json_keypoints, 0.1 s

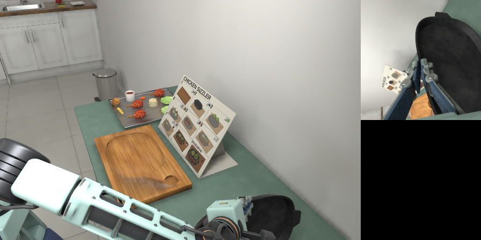R 725 -119 242, 50 75 -44, 14 -57 -81, 4. Base. Camera 527 -607 807, 6 85 -53, 100 -7 -1
{"arm": {"points": [665.8, -208.9, 294.5, 723.7, -112.3, 251.5, 727.2, -125.9, 232.2]}, "base": [0.0, 0.0, 0.000]}

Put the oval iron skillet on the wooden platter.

{"arm": {"points": [656.2, -214.7, 319.2, 711.8, -117.0, 276.1, 715.4, -128.2, 260.0]}}
